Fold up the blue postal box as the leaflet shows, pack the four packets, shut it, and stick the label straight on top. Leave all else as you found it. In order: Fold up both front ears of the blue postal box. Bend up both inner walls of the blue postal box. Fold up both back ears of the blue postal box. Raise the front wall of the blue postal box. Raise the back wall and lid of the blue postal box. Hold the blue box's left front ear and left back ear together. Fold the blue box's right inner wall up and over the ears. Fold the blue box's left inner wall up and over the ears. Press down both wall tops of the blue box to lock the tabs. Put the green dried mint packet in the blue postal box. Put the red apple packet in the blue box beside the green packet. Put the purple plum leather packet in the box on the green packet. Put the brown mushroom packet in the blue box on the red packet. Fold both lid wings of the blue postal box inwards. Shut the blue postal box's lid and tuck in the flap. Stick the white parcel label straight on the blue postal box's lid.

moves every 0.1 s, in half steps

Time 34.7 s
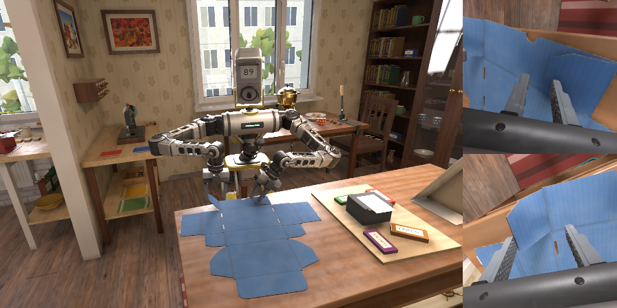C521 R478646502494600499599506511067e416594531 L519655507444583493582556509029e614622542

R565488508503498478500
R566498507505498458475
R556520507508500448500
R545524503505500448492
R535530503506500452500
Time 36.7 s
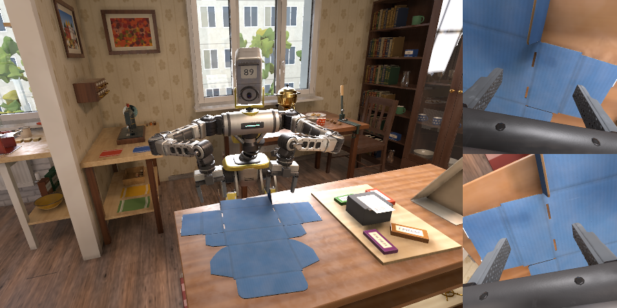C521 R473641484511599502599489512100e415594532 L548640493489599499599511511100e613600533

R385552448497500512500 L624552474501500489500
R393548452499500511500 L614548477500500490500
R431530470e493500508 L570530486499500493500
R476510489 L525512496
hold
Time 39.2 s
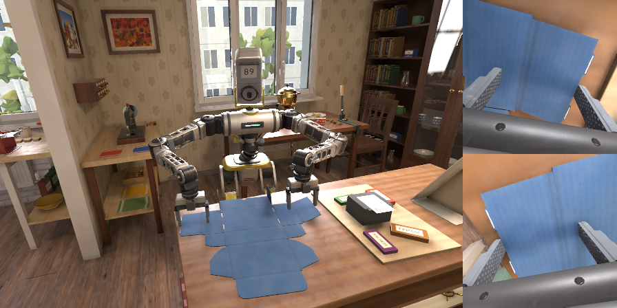C521 R455661475502600500599498511101e414599534 L567653487504600500599496512101e617603536

L462464497
L451466495
L441472493
L434478493500500516477
L434484493497500535500
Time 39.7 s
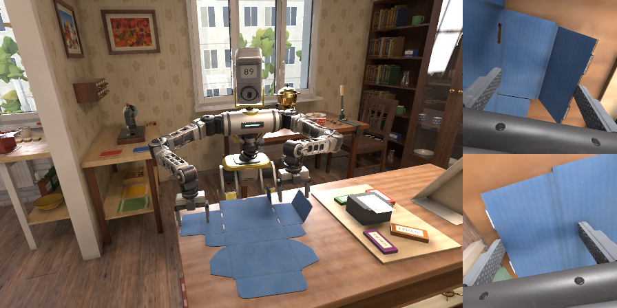C521 R455661475502600500599498511101e414599534 L556643486504600500599497511097e609599531

L448496495497502538500
L475508497500502523500
L514514502501500502522
L558518506504500482500
L587536508506500478500e539496520
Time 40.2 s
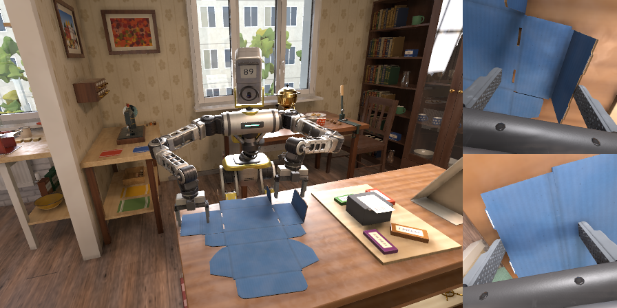C521 R455661475502600500599498511101e414599534 L555642486495600499599505510101e612600532

L591550510501500489500e554508534
L572560507
L535572503
L509568498502500496500
L500552497503500490500
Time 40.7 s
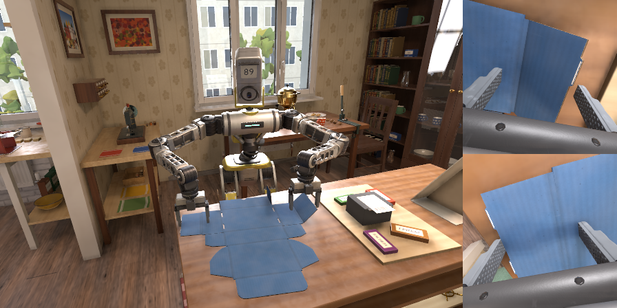C521 R455661475502600500599498511102e414599534 L570656487500600500599500510100e620605538

R511516501 L499532498501500492500
R511506501
R511496501
R511488501501498502500
R513480500500500503500 L500516500
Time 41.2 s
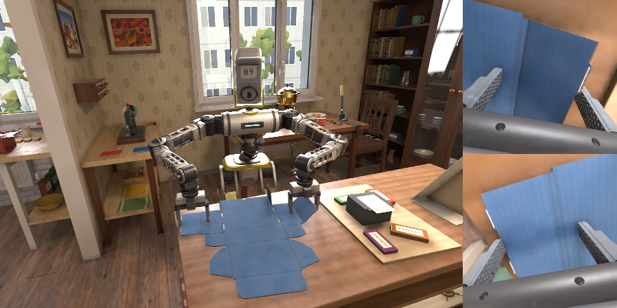C521 R455659475501600500599499511101e414599534 L569660487503600500599497510100e619606538

R516476500499500506500
R518472501501498504500
R524470501500498503500
R531466501
R540464502e512482486
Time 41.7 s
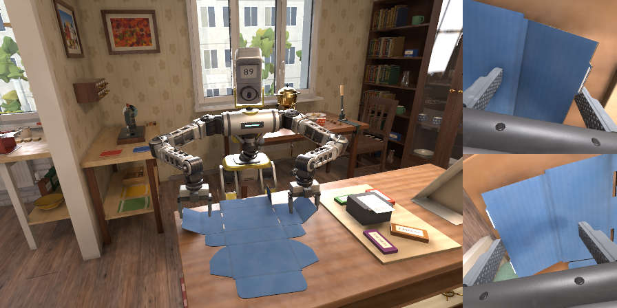C521 R458651475495600499599505510102e416596532 L569660487503600500599497510099e619606538

R549466505
R559472504502498496500
R565480505503498485477
R566486507504498466500
R555500505505498461500
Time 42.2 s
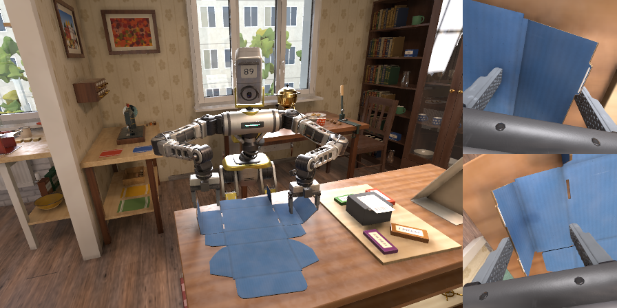C521 R471641477503600500599497510079e419593528 L570660487503600499599497510100e619606538

hold
R495504497502498499521 L500516500
R468486495499498518500
R466476476498500520500 L500506500502498496500
R486478447 L500488500500498503500
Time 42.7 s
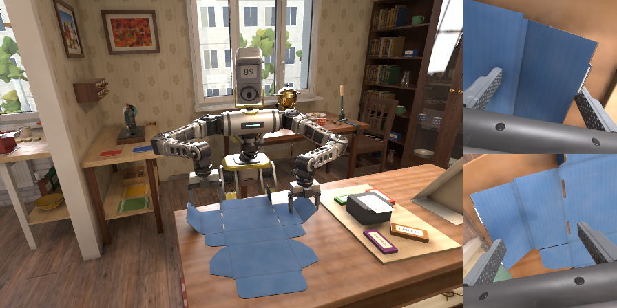C521 R470639476503600500599497511100e420592527 L570660487503600500599497510100e619606538

R504490428500500497466 L501472479499498506500
R512492422501500494500 L504462441
R513502426501500494500 L502462415
R515518438499500496500 L503466406
R515538455 L493468417500500500466
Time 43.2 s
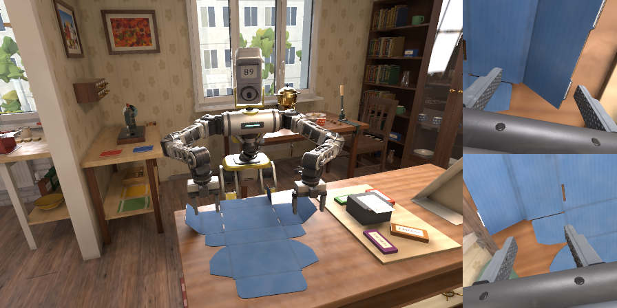C521 R472638456505600501599495511066e434591518 L570651472500600500599500511100e610601532

R516560472499500498500e530516487 L475472433500500503500
R513558485 L449482454498500504500
R505530493 L420490476498500507500e437486481
L425496492498500507500
L460498498
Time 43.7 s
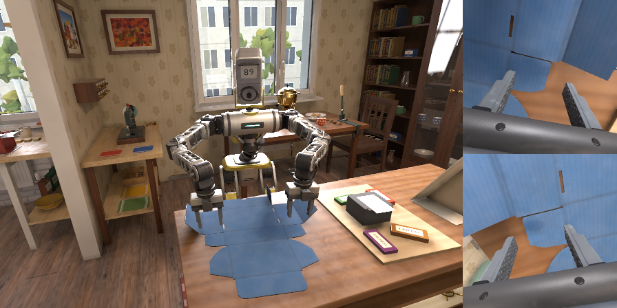C521 R474647452506600501599494511066e438594516 L557647461496600500599504511066e592596525

L492500499498500501500
hold
hold
R499538498 L497540500
R497574500 L496574498
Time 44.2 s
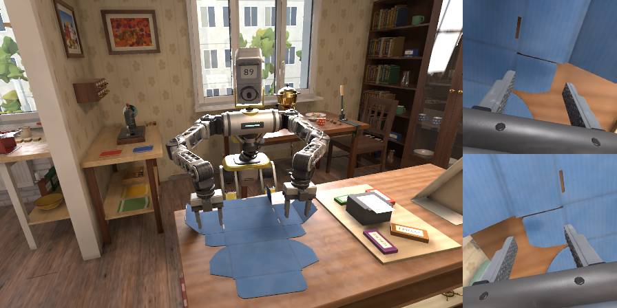C521 R474650452506600500599494511066e439596516 L555649461495600499599505511066e592598525

R497572500 L497572500
R500540500 L497540500
R508514501 L492516499
R516504500 L486506498
R518502501 L483500498
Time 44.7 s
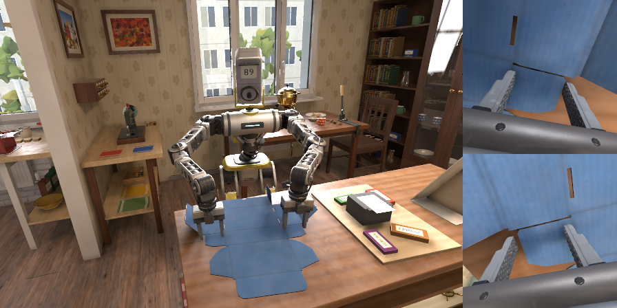C521 R475660452505600501599495511066e440600516 L553660461495600499599505511066e589603525

R517500502 L484500500
R512500503
R512502503 L487498500
R511510501 L487492500500502500500
R511520501500498497500 L487484500500502497500
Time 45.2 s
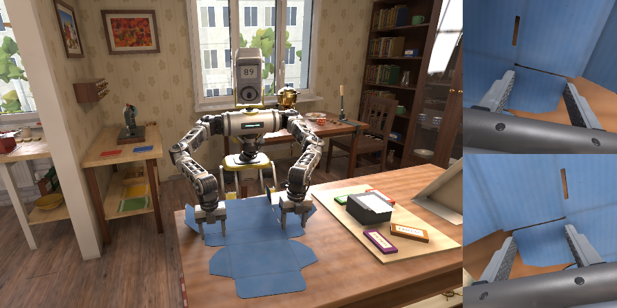C521 R476660452504600500599496510067e441601516 L552660461497600500599503511068e587602525

R511522501 L484478500501500494500
L482476499501500494500
L478474497501502494500
L472472497502502496500
L466468496
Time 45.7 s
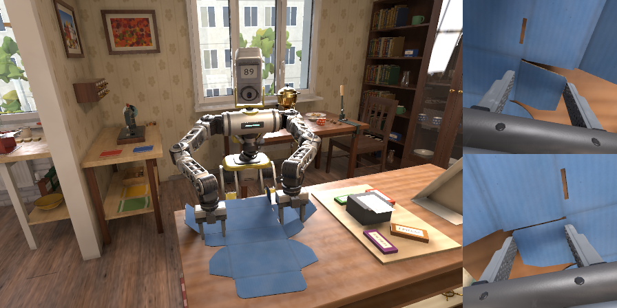C521 R476660452503600500599497510067e441601516 L551653461504600500599496511068e581598524

L458468495
L449472494
L441478493499502508488
L435486492497502522500
L433496492497500538472
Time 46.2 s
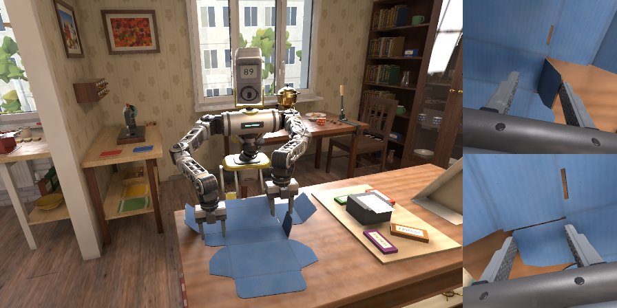C521 R476660452504600500599496510067e441601516 L539643459500600499599500511056e572592523

L441520493497500548500e537526499
L454534493497500551492
L468544495497500548500
L469542493496500547500
L476540496495500542500
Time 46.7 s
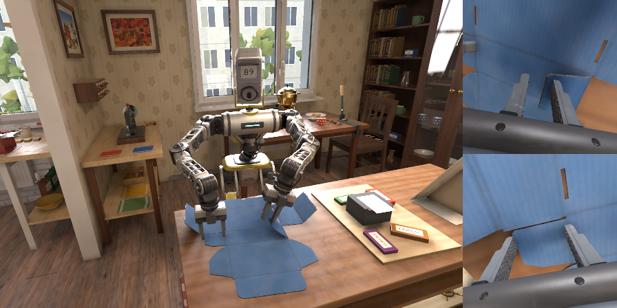C521 R476660452504600500599496510067e441601516 L527648458463593496592537510030e582603525

L486538496497500535500
L493534495499500521500
R511520501 L498530497
R511510501
R514500502
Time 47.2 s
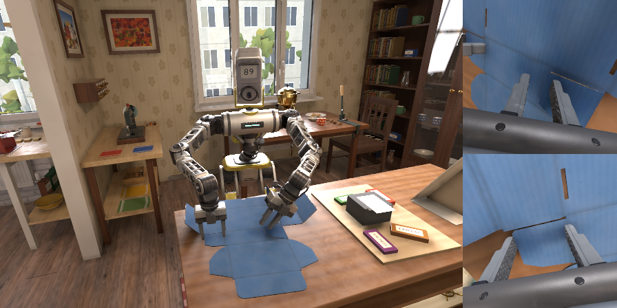C521 R476660452504600500599497510067e441601516 L525655458444583494582556509029e585610527

R514492502502498499500 L500518497
R513486500501498502500
R514480502499498506500
R516476500499500506500
R521472501499500506500
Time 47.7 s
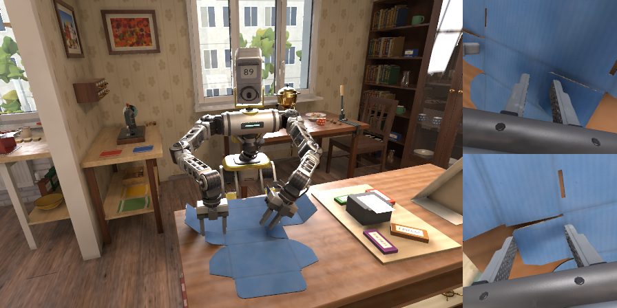C521 R477656453498600499599502510067e442599515 L525655458444583494582556509029e585610527

R527472502501498504500
R534470504
R541470504
R552472505e521484494
R558478506502500493489e524482491
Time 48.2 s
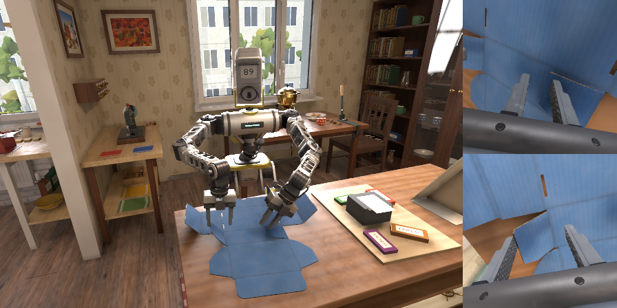C521 R484646453495600499599505511067e446594513 L525655458444583494582556509029e585610527

R563488506503498478500e509500498
R565498508505498461472e491518505
R556520507507500451500e481530508
R544534504509500450493e476542514
R531546504507500454500
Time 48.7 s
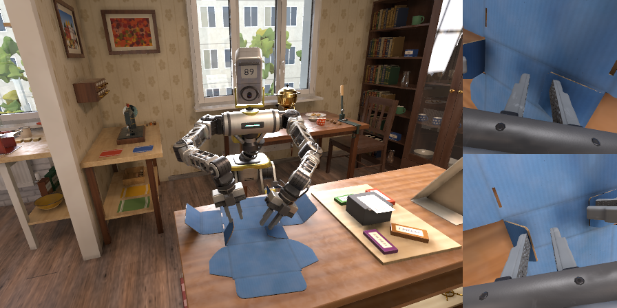C521 R499645455525597503596475511030e446597514 L525655458444583494582556509029e585610527

R530544502505500455500
R523542500504500459500
R514538499503500465500
R506526498503500478500
R503516498
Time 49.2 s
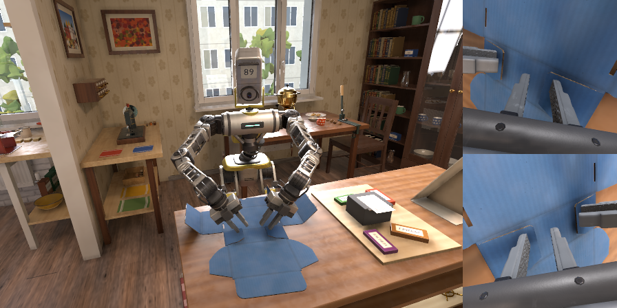C521 R504654456554584506583445510030e442608518 L525655458444583494582556509029e585610527

hold
R502508499
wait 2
R476466496499500521500 L520474502502500480500
R454426493494496541500 L541432506502504463500
R448410498485478542500 L536412517493520462500
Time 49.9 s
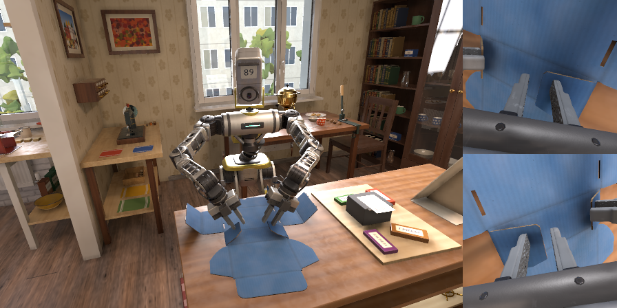C521 R499648455544590505589456512030e442603516 L529649458456589495589545509030e586604525

R452428507481454538540 L516426530487542467540
R457446513479436532540 L496448541482564474540e508462497
R465458527479424524540e478462504 L483462549477580480540e510472497
R470476559484424518524 L470482549478588484539
R474492589490428513500 L457500546479588486500
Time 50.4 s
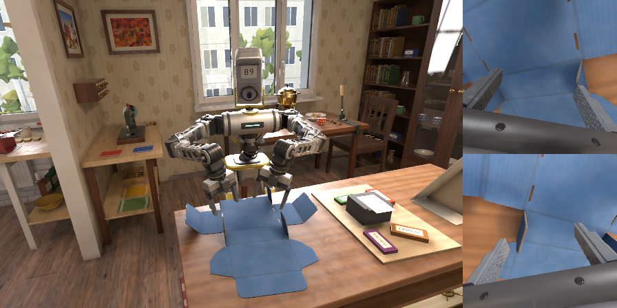C521 R489634462516599502574486566093e436592517 L528636469475597498583520449110e588595524

R476502608493430511500 L445520543480590490500
R479502616493430511500 L440534540481590492500
R480502617495432509500 L437540537483590491500
R479504616495432509500e445496543 L439538535484584492500e460506498
R477504617495432509500e448490544 L462524522489552496500
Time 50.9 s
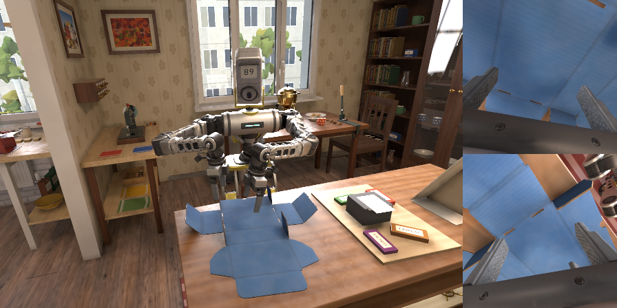C521 R482634492505600501520498598093e419592528 L512644480482598498519502402110e579598524

R481502609495436509500e457494539 L488508507496518498500
R490502569499460506500 L500500500
R497502525501486502500
R500502503503498500500
L502500499500500500500
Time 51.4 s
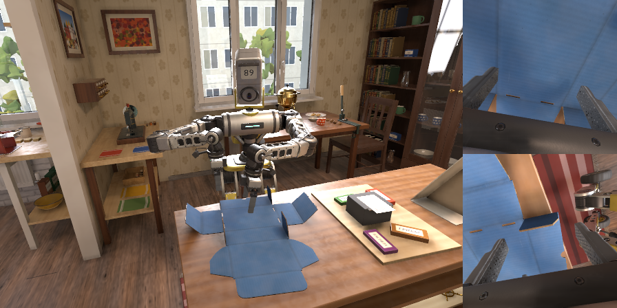C521 R479634507500600500489500599093e413592533 L510644481483598498511500401110e578598524

hold
R500506500 L500508500
R504536502500502500500 L502540503
R507568502 L504572505500502500500
R504578502 L502570503
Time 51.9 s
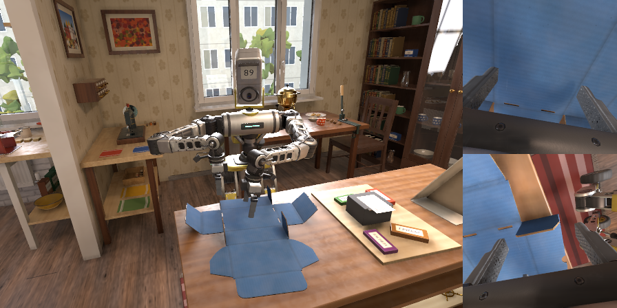C521 R480642507500600500489500599093e414595533 L511652481483599498510500401110e578603524

R502566499500500500497 L501552502
R501538492 L500542500
R504512482 L500540500
R503496478 L500532500
R501492476
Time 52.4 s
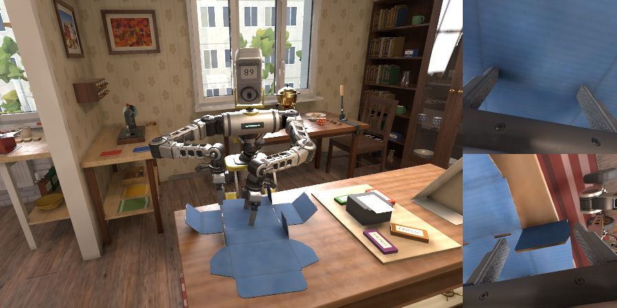C521 R481650504500600500489500599090e415598533 L511660481482598498510500400109e578607525

R501488476
R502482473
R502478468
R502476463
R504478459
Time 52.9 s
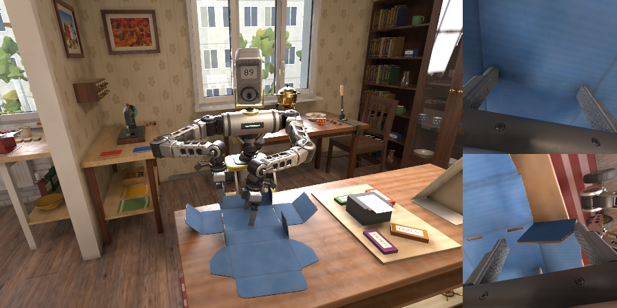C521 R481646500499600502489498599091e417597530 L511660481483598498510500400109e578607525

R504482456496502498496
R503488455
R503492452496500498492
R503496452
R503502455496500501493
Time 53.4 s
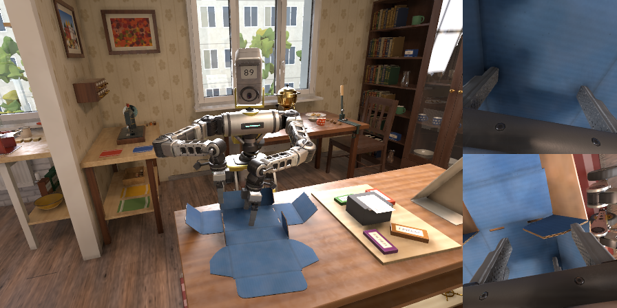C521 R482640489500600502490498599083e422595526 L511660481483598498510500401109e578607525

R503508455
R504514456
R502518458e517500489
R502516463e515498490
R500482474e511488491
